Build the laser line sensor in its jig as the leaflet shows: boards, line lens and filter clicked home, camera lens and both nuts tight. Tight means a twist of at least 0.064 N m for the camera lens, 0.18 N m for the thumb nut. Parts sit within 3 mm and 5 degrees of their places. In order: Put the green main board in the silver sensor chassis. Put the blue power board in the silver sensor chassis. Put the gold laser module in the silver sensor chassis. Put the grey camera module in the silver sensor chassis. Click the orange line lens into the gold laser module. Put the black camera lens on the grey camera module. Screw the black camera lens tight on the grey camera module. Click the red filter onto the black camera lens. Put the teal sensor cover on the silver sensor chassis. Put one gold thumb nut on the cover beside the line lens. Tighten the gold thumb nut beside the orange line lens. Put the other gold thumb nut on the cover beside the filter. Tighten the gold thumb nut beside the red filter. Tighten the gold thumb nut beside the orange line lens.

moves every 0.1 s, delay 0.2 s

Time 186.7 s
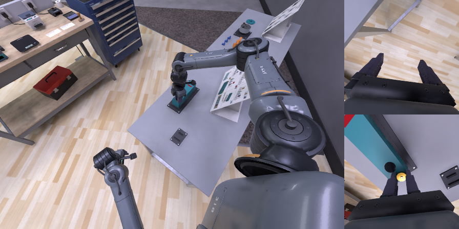C562 R508685375500600500541500409025e569582354 L434693275503600503505503400094e477648196

R500500500500536500500
R500500500500546500500
R500500500500532500500
hold
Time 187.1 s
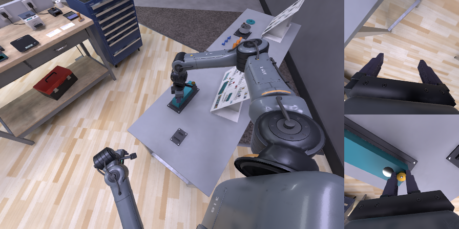C562 R508685375500600500497500400025e570583354 L434693275503600503505503400094e477648195

hold
R500500500500501500500
hold
hold
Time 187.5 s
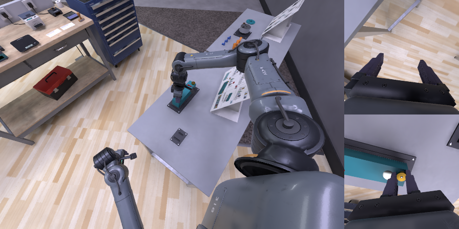C562 R508685375500600500478500402025e570583354 L434693275503600503505503400094e477648195

R500500500500500500510
R500500500500500500509
hold
hold
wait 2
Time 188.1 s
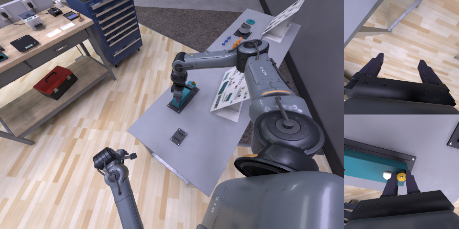C562 R508685375500600500477500403031e570583354 L434693275503600503505503400094e477648196

R500500500500496500500
R500500500499475500500
R500500500499453500500
R500500500500444500500
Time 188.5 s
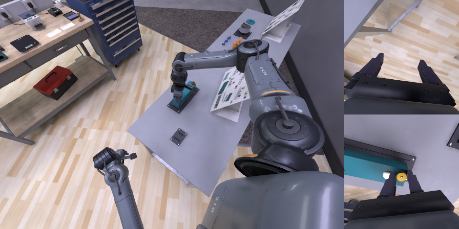C562 R508685375500600500480500402034e570583354 L434693275503600503505503400094e477648196

R500500500500443500500e498495501
R500500500500442500500
R499500500500442500500
R500500500500443500500
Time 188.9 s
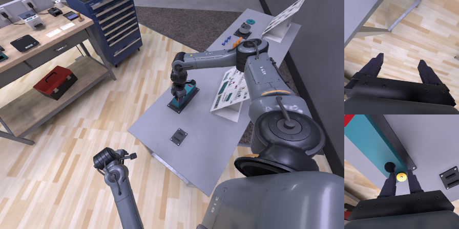C562 R508685375501600499555499417034e569582354 L434693275503600503505503400094e477648196

R500500500500442500500
R500500500500442500500
R500500500500442500500e498495501
R500500500500443500500
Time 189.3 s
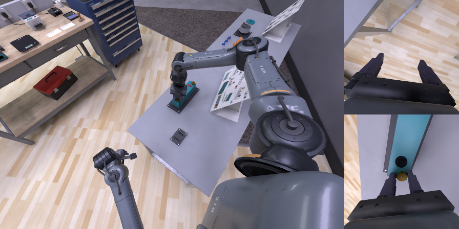C562 R508685375501600500600499491034e569581355 L434692275503600503505503400094e477648196

R500500500500443501500
R501500500499442500500
R500500500500442500500
R499500500500442500500
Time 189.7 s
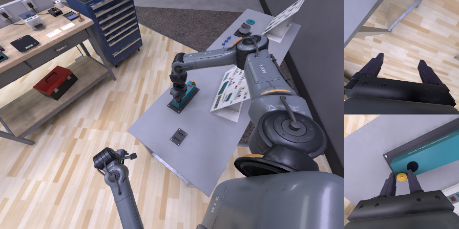C562 R508685375500600501570499571034e569580355 L434693275503600503505503400094e477648195

R500500500500442500500e498494501
R500500500500442500500
R500500500500450500482
R500500500500489500500
